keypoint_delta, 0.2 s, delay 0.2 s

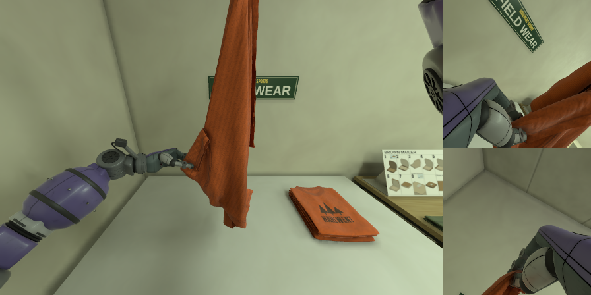R 63 -256 414, -15 47 87, -8 -88 46, 0, tips 14 39 125, 21 49 125, 5 48 126, -12 47 122. L -97 232 417, 94 17 -30, -31 0 -95, 0, tips 14 -36 125, 22 -49 125, 3 -49 125, -13 -47 121. Base. Head 0 23. Camera 1466, 0 39 92, 100 0 0

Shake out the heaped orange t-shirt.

R500500500t506541477i497476487m501487493r500500500 L466489496502509509501510510t507459477i495524487m503513493r500500500 B500500500
